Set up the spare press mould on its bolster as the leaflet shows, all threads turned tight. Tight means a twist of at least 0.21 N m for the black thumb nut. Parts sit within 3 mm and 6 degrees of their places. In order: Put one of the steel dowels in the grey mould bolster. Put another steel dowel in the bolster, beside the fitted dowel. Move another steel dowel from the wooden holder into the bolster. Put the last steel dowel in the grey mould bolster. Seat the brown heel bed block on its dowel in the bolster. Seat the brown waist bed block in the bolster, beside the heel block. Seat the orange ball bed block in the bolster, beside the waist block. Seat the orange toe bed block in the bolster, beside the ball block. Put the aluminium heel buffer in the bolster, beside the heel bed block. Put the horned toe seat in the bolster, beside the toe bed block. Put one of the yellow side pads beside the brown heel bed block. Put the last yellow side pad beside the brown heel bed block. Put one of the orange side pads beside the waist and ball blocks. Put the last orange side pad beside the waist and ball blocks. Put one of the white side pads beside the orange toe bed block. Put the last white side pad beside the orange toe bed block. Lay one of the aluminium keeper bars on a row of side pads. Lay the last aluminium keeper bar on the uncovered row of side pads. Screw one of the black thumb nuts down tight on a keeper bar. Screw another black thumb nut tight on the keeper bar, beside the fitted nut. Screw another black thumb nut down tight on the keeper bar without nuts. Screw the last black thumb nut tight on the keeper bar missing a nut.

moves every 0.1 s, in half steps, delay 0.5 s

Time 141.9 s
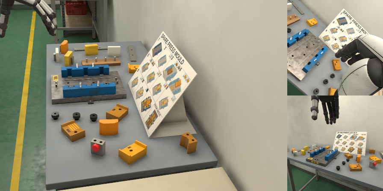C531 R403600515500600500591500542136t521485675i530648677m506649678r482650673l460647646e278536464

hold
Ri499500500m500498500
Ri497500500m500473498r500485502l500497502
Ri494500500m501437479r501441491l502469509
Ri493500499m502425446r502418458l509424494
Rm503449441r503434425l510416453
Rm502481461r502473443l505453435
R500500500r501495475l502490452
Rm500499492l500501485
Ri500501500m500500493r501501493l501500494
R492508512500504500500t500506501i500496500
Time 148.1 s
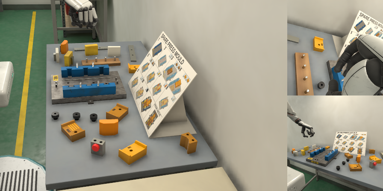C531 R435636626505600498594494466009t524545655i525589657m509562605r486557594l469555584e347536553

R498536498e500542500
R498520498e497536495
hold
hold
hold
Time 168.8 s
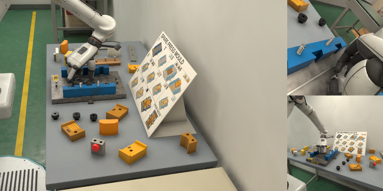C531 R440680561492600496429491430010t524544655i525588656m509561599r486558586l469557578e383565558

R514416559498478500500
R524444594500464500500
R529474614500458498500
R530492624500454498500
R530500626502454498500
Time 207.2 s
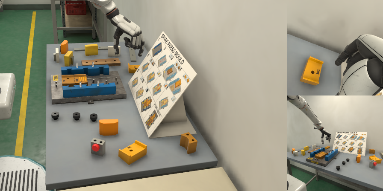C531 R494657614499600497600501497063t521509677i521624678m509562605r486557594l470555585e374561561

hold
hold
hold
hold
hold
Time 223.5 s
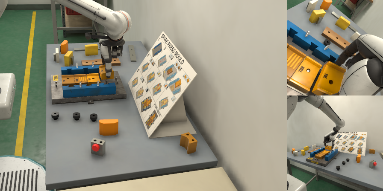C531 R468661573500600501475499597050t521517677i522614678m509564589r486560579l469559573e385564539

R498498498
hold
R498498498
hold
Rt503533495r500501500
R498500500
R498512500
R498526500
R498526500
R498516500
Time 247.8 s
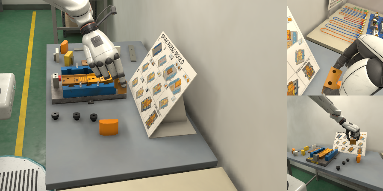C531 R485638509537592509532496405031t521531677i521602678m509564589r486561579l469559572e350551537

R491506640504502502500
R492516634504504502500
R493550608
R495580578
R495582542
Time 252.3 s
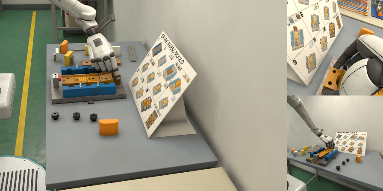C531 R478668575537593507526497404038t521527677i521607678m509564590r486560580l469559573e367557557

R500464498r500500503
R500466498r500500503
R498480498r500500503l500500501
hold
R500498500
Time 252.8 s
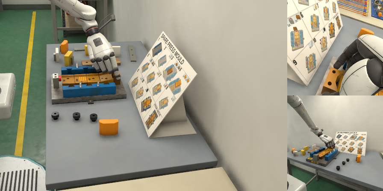C531 R478667575537593507526497404042t521522677i521610678m509562604r486557589l470555582e366557556

hold
hold
R498498498t500496501i501506501m499499506
Rt500485502i504515502m498502529
Rt500474501i508528501m498531558
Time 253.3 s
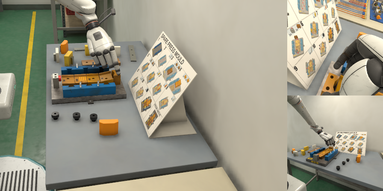C531 R478660575536593507526497404043t521522677i521610678m509562605r486557594l469556585e364555555

Rt501473499i509529498m499577560
Rt500479497i505515498m501571536
Rt500489497i504508497m502549508
Ri503504499m502520500
hold
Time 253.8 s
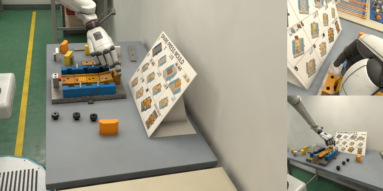C531 R478660575537593507526497404060t521511678i524623680m507562629r486557594l469556585e364555555

Rt500499500
R498496500t500507501i500499500m500498499
R493486512t500514502i500492501m500492500
R484474529500500504500t500515501i500490500m500488500
R472476560497498508500t500512500m500488500
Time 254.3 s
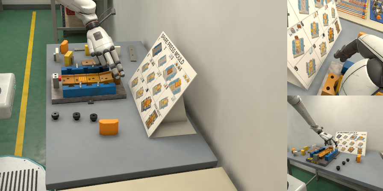C531 R478660575537593507526497404136t521485675i533646678m509649678r486557594l469556585e364555555

R460490590497496510500t500510500i500498498m500488500
R451500605495494512500t500512500i500494499m500488500
R449500609495494514500t500512500i500490500m500488500
R449500613497494516500t500510500i500490500m500488500
R449500615497494516500t500509500i500489500m500488500
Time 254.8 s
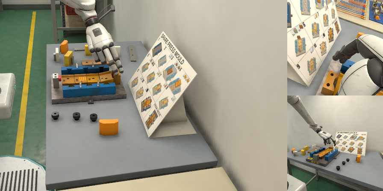C531 R476657580535593507526497404115t522500677i533635680m509638678r486557594l469556585e363555555

R449500613497494516500t500509500i500489500m500488500
R449500611499494516500t500508500i500489500m500488500
R449502613499494516500t500508500i500489500m500488500
R449500613497494514500t500509500i500488500m500488500
R449500613497494514500t500509500i500487500m500495500
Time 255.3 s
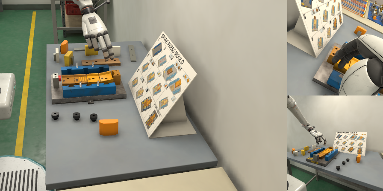C531 R461656613522597503531496405079t521519677i533622678m509616678r486557594l469556585e366561570

R449502609497494514500t500499500i500499500
R454510601497494514500t500505499i500497499m500495499r500500499l501500499
R458522592497494512500t500501500i500496500m500498500r500499500l501500500
R472534558499496508500t500503500i500497500m500499500
R486542525t501512498i500494499m500495499r500500497l500500498
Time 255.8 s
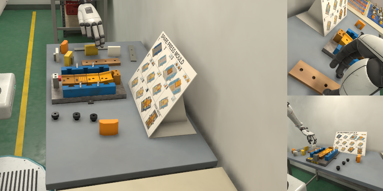C531 R446656644509600500536496407046t521533677i533602678m509598678r486557594l469556585e369573589

R498528504t500502500i500498500m500499500r500501500l500499500
Rm500501500r500500501l500500501
Rm500503501
R498498498
R498500498
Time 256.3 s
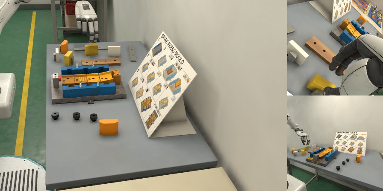C531 R437662663501600496539496408040t522536677i533598678m509596678r486557594l470555585e371587603

R500512496
R501524492
R501530492
R498526496
R498516498
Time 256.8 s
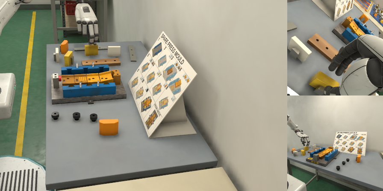C531 R437664664500600497540498408038t521537677i533596678m509596678r486557594l470555585e371588603

hold
hold
hold
hold
Rt500506500i500494500m500495500
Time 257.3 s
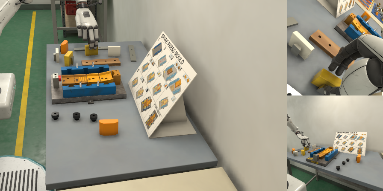C531 R437671663500600497540497408038t521537677i533596678m509596678r486557594l470555585e371589604

hold
Rt500506500i500494500m500494500
Rt500505500i500494500m500495500
Rt500504500i500494500m500495500
Rt500499500i500499500m500498500
Rt501509497i499496498m500496498r500500499l500500498
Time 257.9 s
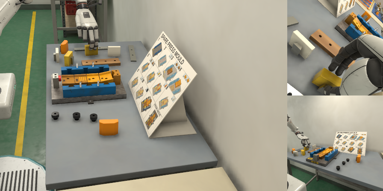C531 R437671663500600497540498408031t521540677i533592678m509593678r486557594l470555585e371589604

Rt502519494i499492497m500492496r500500496l501500496
Rt502527491i498488496m499489495l501501496
Rr500500496l501501496
R498486496t503527491r500500496l501501496
R498462496t505527492r500500496
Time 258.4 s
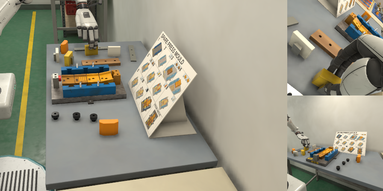C531 R437671663500600498540498408023t521543677i534587679m509588679r486557594l470555585e371589604

R500430496r499501496l500501497
R499398492t504525492m500489496r499501496l500501497
R496392470500502500500
R490410433500504500500i499488496r500501497l500501497
R486438403502506502500
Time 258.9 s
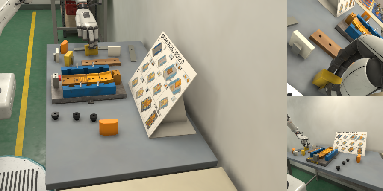C531 R437669663500600497540498408021t520544677i533585678m509587678r487557587l470557578e371588603

R481466387502506502500m499489495r500502498l500501498
R480486376500508500500
R480496372500508500500r499502499
R481496364500510502500
R479496360500510502500
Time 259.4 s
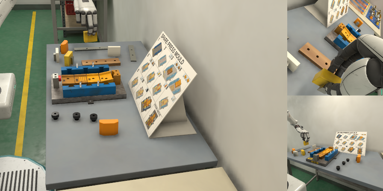C531 R436646654500600499538499408020t521545677i534586678m509587678r486558582l469558574e367573591

R479496360498510502500
R477496360498510502500
R479498362498510502500
R480512368498508502500
R483530387498506502500
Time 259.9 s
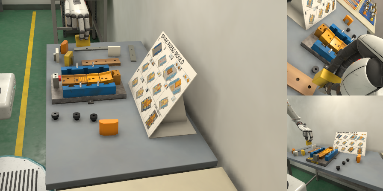C531 R432644623500600502532502405020t521545677i534586678m509587678r486560580l469559572e358558569

R487544425498506500500
R494548468
R499534490
hold
hold
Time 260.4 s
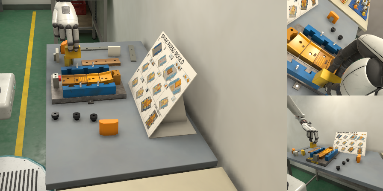C531 R426645587499600504525504403019t521545677i534586678m509587678r485560580l469559572e344550546

hold
R500500498500502502500
R500502498502502502500t504525491r500501499
hold
R498500498
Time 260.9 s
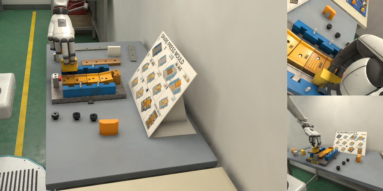C531 R425654577499600503522503403019t521545677i534586678m509587678r485560580l469559572e342550543

R500506498
R500510498
R500506498
hold
hold
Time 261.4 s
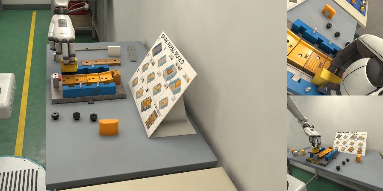C531 R425655577498600504521504402019t522545676i534586678m509586678r486561580l469559572e342550543

R498510500
R498522500502500500500
R498526500
R500522500
R500522500
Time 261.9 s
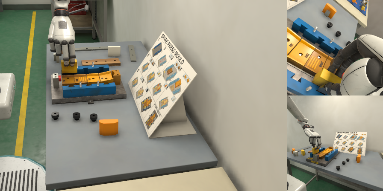C531 R425656577498600504521504402019t521545676i534586678m509586677r486561580l469559572e343550544

R498520498500500500500
R498512498
hold
hold
hold
